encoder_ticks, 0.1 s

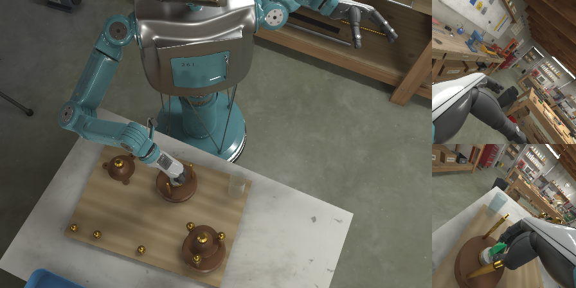R joints 62 39 -40 112 67 -83 6, 509 -138 104, -2 3 -100, 67 74 1, 16, tips 15 29 125, 24 61 126, 6 57 125. L joints 38 132 20 134 -102 94 3, 382 423 499, 96 22 -15, 25 -94 23, 96, tips 15 12 123, 21 -106 124, 4 -106 125. Torso joints 251. Camera 1025 -99 1437, -41 7 -91, 16 99 0
2750,2489,1598,3322,2806,1101,2121,16,15,29,125,24,61,126,6,57,125,2483,3552,2272,3578,882,3115,2081,96,15,12,123,21,-106,124,4,-106,125,251

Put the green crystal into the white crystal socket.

2751,2489,1598,3322,2807,1101,2121,16,15,28,125,24,62,126,6,58,125,2483,3552,2272,3578,883,3115,2081,96,15,12,123,21,-106,124,4,-106,125,251
